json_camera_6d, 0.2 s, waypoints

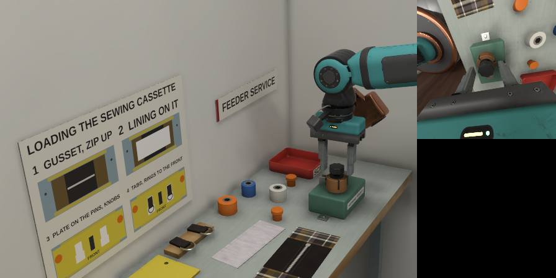R 292 64 1271, 7 92 38, -84 -15 53, 50. Camera 661, -7 -93 -37
{"arm": {"position": [0.292, 0.064, 1.271], "rotation": [-0.544, 0.354, -0.761, -0.836, -0.151, 0.528], "gripper": 0.050}}

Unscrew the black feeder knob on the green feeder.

{"arm": {"position": [0.292, 0.064, 1.271], "rotation": [-0.544, 0.354, -0.761, -0.836, -0.151, 0.528], "gripper": 0.000}}
